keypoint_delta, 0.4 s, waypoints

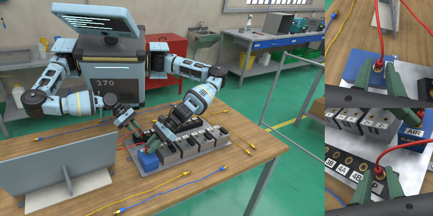R -84 631 784, 70 64 -33, -44 2 -90, 25. L -33 610 658, -67 64 -37, -47 2 88, 25. Base. Camera 696, 2 52 85, 100 -4 0

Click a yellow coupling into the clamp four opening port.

R487480506 L508478504499501500499501500 B500500500
